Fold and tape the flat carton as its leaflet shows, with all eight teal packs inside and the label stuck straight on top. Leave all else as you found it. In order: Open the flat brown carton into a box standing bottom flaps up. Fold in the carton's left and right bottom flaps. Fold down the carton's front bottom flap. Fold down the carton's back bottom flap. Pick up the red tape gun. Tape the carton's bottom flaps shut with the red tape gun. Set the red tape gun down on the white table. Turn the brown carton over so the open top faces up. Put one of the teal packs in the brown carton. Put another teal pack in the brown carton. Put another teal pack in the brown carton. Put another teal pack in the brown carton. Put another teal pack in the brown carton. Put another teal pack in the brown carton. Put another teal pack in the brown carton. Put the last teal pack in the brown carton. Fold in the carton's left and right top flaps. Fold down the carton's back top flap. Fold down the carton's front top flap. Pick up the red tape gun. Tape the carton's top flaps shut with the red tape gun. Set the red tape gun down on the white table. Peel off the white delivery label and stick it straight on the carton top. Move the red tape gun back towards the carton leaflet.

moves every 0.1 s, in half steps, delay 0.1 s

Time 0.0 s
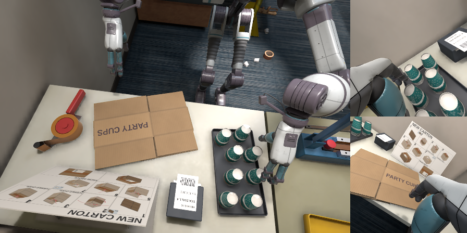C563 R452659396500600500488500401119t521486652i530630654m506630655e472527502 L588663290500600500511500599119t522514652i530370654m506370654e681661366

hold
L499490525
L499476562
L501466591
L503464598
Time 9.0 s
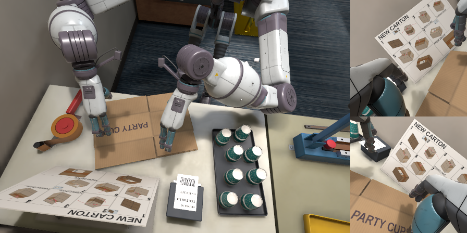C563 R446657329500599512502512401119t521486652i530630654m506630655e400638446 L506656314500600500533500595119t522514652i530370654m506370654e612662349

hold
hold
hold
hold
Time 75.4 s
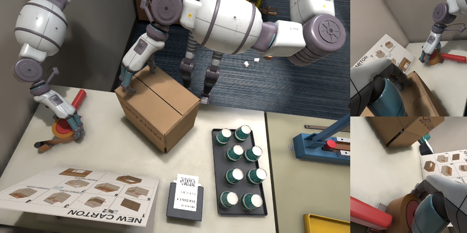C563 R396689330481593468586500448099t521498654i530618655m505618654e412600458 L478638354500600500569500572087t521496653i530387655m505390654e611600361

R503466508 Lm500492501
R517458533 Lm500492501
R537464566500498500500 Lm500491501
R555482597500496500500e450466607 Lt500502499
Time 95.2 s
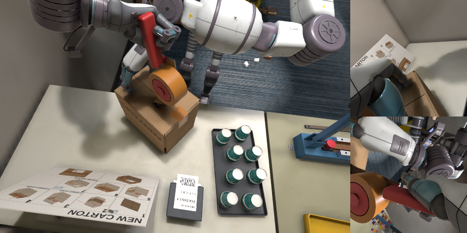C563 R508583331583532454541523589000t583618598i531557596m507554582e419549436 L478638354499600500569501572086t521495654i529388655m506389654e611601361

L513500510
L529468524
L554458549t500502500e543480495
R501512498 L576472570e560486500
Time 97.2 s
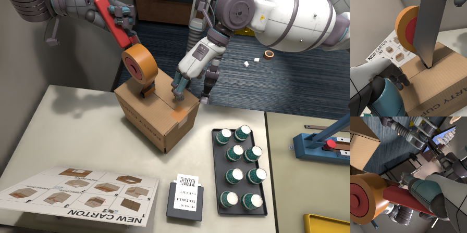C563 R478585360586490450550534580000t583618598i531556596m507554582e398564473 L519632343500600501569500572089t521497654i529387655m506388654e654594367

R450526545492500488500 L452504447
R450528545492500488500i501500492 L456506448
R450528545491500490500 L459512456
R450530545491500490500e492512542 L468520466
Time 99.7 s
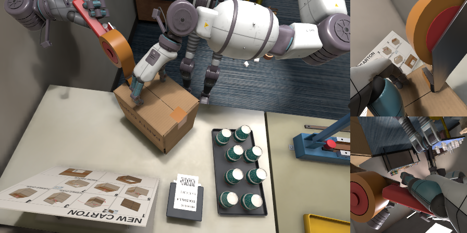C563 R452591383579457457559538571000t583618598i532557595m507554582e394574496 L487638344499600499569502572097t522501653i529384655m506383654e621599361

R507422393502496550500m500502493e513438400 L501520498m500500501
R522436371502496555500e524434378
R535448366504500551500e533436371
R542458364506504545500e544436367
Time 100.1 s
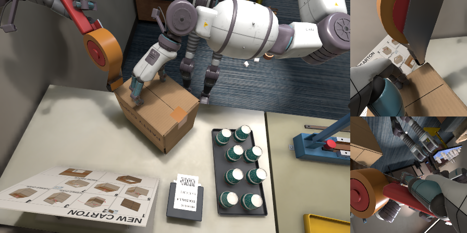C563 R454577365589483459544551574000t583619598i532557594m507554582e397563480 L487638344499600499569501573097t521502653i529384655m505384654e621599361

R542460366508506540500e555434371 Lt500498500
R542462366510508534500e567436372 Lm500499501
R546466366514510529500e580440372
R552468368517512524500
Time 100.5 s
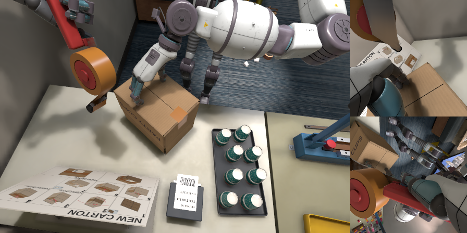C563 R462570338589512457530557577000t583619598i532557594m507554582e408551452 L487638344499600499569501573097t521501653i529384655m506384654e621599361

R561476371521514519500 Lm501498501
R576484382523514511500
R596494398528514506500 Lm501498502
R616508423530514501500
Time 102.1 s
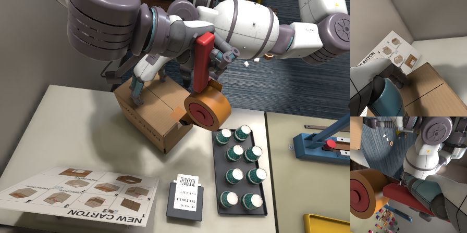C563 R535575305580539455540519589000t583619598i532557594m507554582e449546410 L487638344499600499569501572095t521500654i529386655m506383654e621599361

R501502498 Lt500491500i500502500m500504500
R505524493503498499500 L503524499t501496500i500501499m500501500
R510554487506494496500 L503528499t501500500i500500499
R510578487506496496500 L503530499t500501500i500499500m500499501
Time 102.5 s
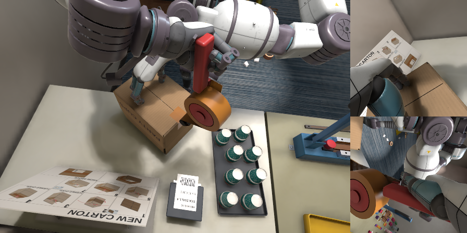C563 R535577305581539456540519590000t583619598i532557594m507554582e449547409 L487638344500600500569501572087t521494654i529388655m506386654e621599361

R506582490 L501534496t501502500i501498500m500498501
R496578499 Lt500503500
R490576505e491534501 L503534499t500503500i500496500
R480560512e479522509
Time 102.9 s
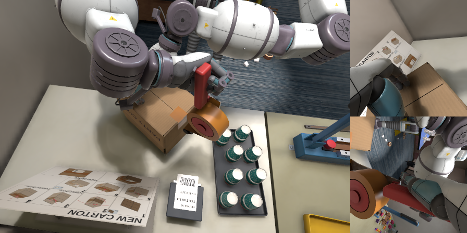C563 R537593304583538459538515591000t583619598i532557594m507554582e452557406 L487638344499600500569501572087t521496654i530388655m506387654e621599361

R474538518e470510516 Lt500503500
R470514523e466498521
R470504523e468494522 Lt500503500m500496501
R472502523e469494520
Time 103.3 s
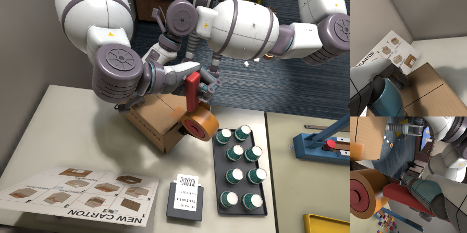C563 R533602308583538458539516591000t583618598i532557594m507554582e446561410 L487638344499600500569501572089t521496654i530386655m506388654e621599361

R470502523e471494519
R477488515e482484512
R484470507e494472504
R491458501e501464498
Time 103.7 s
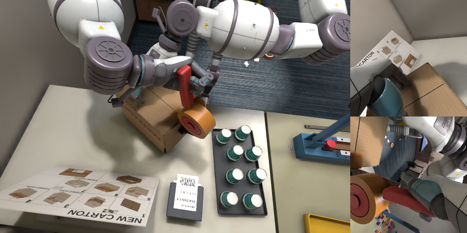C563 R529601312584534457539517590000t584618598i532556596m507554581e440561414 L487638344499600500569500572089t521497654i530386655m506388654e621599361

R494454500e504460495 Lt500503500
R494456500e506460496
R493454497e508460497
R493458497e509462495
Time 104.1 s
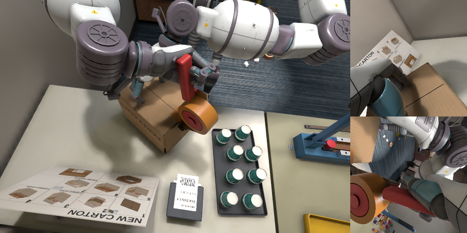C563 R529592312584534458539517591000t584618598i532556595m507554581e440557415 L487638344499600500569500572089t521496654i530386655m506388654e620599361

R492466499e508466497 Lt500503499
R483482511e493474506
R470500521508500507500e480482518
R463512528505500504500i500500492e469492524
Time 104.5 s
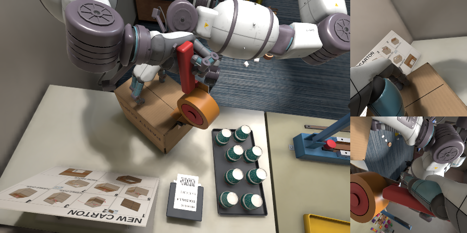C563 R528585313584535458539517591000t584618598i532556595m507554581e439553415 L487638344499600500569501572090t521497654i530385655m506388654e621599361

R459510529
R454508529506502502500
R455508527506502502500
R467514519i501501491
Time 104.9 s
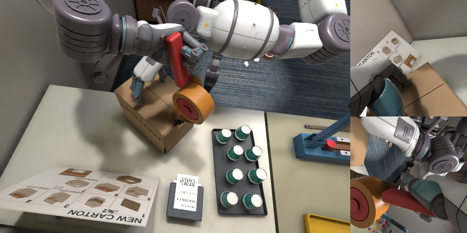C563 R523584319585531457539519590000t583618598i531554596m506553581e432554421 L487638345499600500569501572090t521497653i530385655m506388654e621599361

R486516503
hold
Ri501501492
L501530498
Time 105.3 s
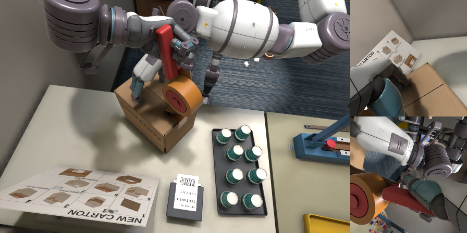C563 R519584322584533457539518590000t583618598i531554594m506553581e429553424 L487638345499600499569501573090t521497653i529385655m505388654e621600361

L510504508
L523468524
R499514497 L546458546m501500500e544478498
R505514504 L569468566t500502500i500499500m501500500e563482503
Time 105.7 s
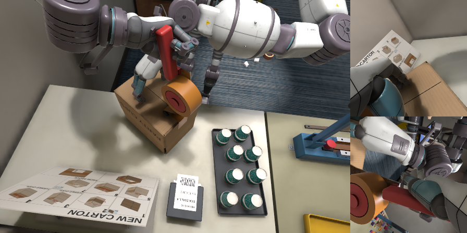C563 R518584322584535457539518590000t583618598i531554594m507553581e429552424 L490636347500600500569500573095t521499653i529384655m505383655e623599361

R510514508 L586496583e575498512
R509514510499502497500 L589500586m500499500
R488512519497502492500 L593500571
R463512533492500486500 L594504552
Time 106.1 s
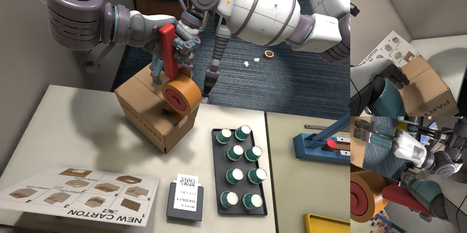C563 R520584323583535457539518590000t583618598i532555594m507554581e428552425 L505632363499600499569501572097t521501653i529384655m506383655e636598363

R449512542489500483500 L571504526
R445514547489500483500e448532561 L542504503
R445516547491500484500e451530560 L525504486
R446518545491500486500e455532560 L521504480
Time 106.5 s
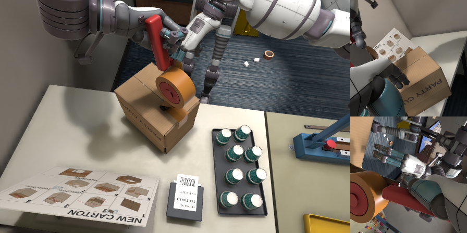C563 R512583331585525454541522589000t583618598i532555594m507554581e418556436 L520632370499600499569501572097t521501653i529384655m506383654e651598367

R448520544491498486500e460536559 L521506480
R448518544491498486500e464534559 L521500480
R448520546491498486500e464534559 L522504483
R447520548490498487500e466530560 L520502482e526490506
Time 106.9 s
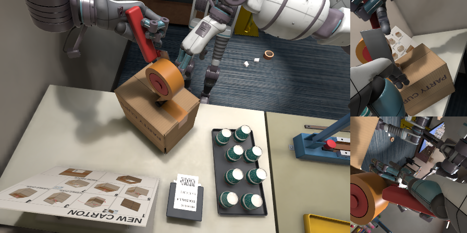C563 R501583341587512453543525587000t583618598i531554594m507553581e410561448 L524632366500600500569500572097t521501653i529384655m506383654e656596369

R448522546492500488500e470530559 L520504482
R448520546494500489500e476524557 L519500479
R448524546494498489500e477524558 L510506463
R450524545494498489500e479524554 L501506438
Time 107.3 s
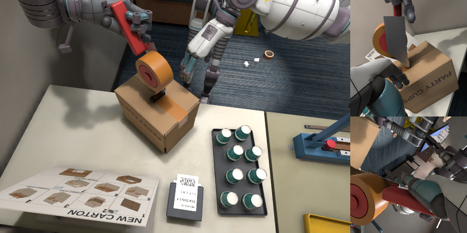C563 R491584351588500452546529584000t583618598i531554594m506553581e403566461 L528632362500600500569500572097t521501653i529384655m506383654e661594370

R448524544494500489500e480522550 L477504427
R448524544494500489500e483520555 L455504429
R446524545494498489500e486516552 L440504434
R446526545493498491500e487516549 L439506435
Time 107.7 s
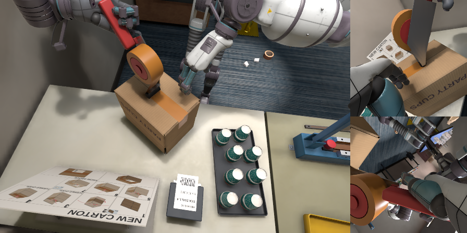C563 R481585360587487453549532581000t583618598i531554595m506553581e399571473 L525632349500600500569500572097t521501653i529384655m506383654e658593368

R448528544493498491500e488516547 L443506437
R450528545495500491500e489514545 L445506438
R452528546495500491500e491512546 L448506441
R450528545495500491500e493512540 L453514449
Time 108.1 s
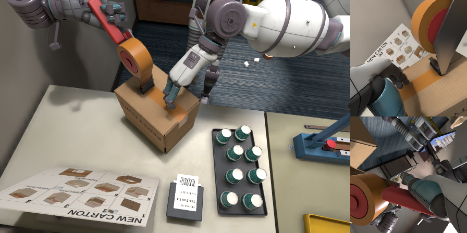C563 R471588370586475455551534579000t583618598i531554595m506553581e396575483 L513633336500600501569499572097t521501653i529384655m506383654e646594364

R450530545495498491500e495510539 L466524465
R450530545495498491500e496510537 L480532479
R451530543495500491500e495510535 L493534491
R454532542497500492500e496510533 L499532497
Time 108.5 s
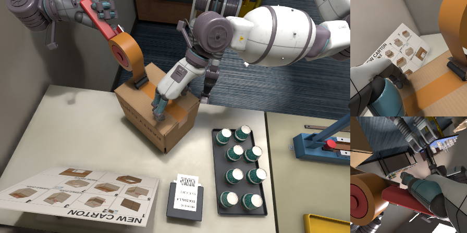C563 R460591379583463458554536576000t583618598i531554595m507553581e395577492 L505636328500600500569499572097t521501653i529384655m506383654e638595362

R467524530500500496500e498506523 L502522501
R485516511e499500508 L502520501
hold
hold
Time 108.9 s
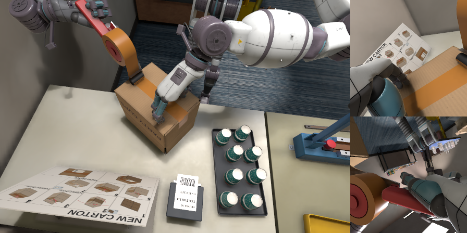C563 R454594386580455460557537574000t583618598i531554594m507553581e395579496 L505638328499600499569501572097t521501653i529384655m506384654e638596363

R478516517502498501500 Lt501499500m500499501
R459518538499498497500 Li501500499
R454512542 Lm499499502
R465502529506500502500
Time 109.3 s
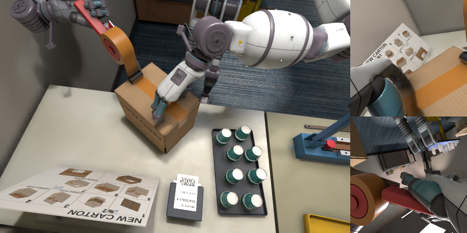C563 R450596390579452462557537573000t583618598i531554594m507553581e394579499 L505638327499600499569501572097t521502653i530384655m506384654e638596363

R483506511 Lt501498501i500499500
R500514494 Lm500498502
R514506482i500500493m500502493
R522500476
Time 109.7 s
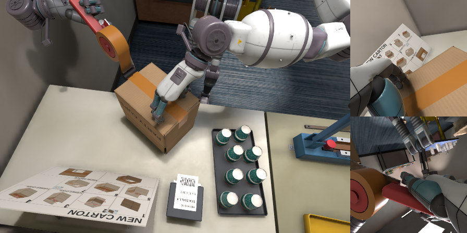C563 R446597394580454461557536574000t583619598i532555593m507554582e394579503 L505638327499600498569502572097t521501653i530383654m505384655e638596363

R523492475 Lt502499500m500498501
R520492478
R515502484
R510516491e502506484
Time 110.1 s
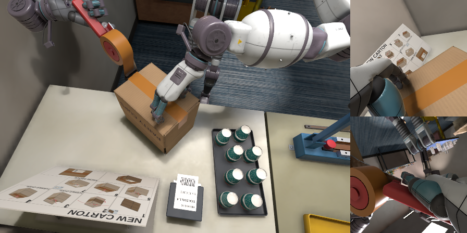C563 R450597390581457460557536574000t582620597i532555593m507553582e394579500 L505638327499600498569502572097t521501653i530383654m506383655e638596363

R505526493
R503526493
R505526493 Lm500498500
R507522492494498493500
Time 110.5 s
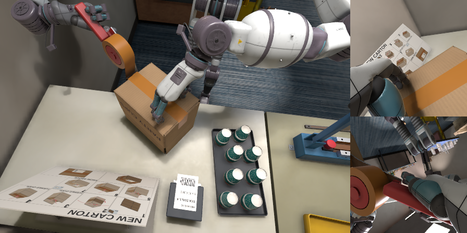C563 R450601389581458459556536575000t582620597i532555593m507553582e394580499 L505638327499600498569502572097t521500653i530383654m506383655e638596363

R517504483504498506500
R525484475515498517500
R521468478518498520500
R511470489518500520500 Lt503500500
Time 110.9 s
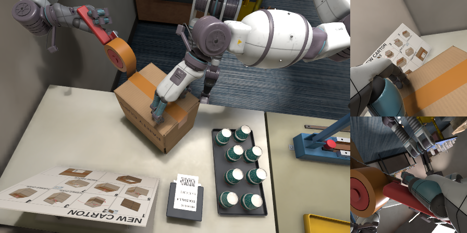C563 R453603387584467457554534577000t583619597i532555593m507553581e394579498 L505638327499600499569501572097t521500653i530383654m506383654e638596363

R500480496510500513500
R496492499
Lm499499501
hold
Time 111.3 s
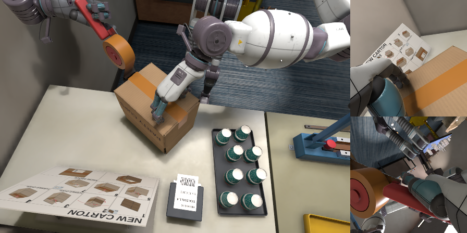C563 R455599386587479454550532580000t583619597i532555593m507553581e394575498 L505638327499600499569501572097t522500653i530383654m506383654e638596363

R497506492499500504500 Lt502500501m499499502
R478534468499502523500e501490475 Lt502500501
R456566442500504545500e504484452
R444586424499504558500
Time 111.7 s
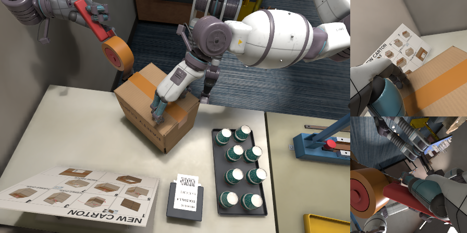C563 R453602384587484454548536580000t583619597i532555593m507553581e394575496 L505638327499600499569502572097t521500654i530383654m506383655e638596363

R443590422499506562500 Lt502501500
R444588422501506563500
R447588428500508565500
R452598441497506561500e510482452 Lm500498500
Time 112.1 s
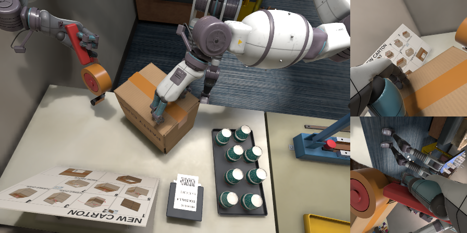C563 R441622369586520452532552579000t583619597i532555593m507553581e396572483 L505638327499600498569502572097t521501654i530383654m506384655e638596363

R461606463493504557500 L503516497506500500500t502504499i500498500m500495500
R477614508479494548500 L506486474528496511500t502509499i500494500m499490500
R492616553465484536500 L509454445549496523500t501509499m499489500
R500612584457478528500 L510452403548502536500t499504500
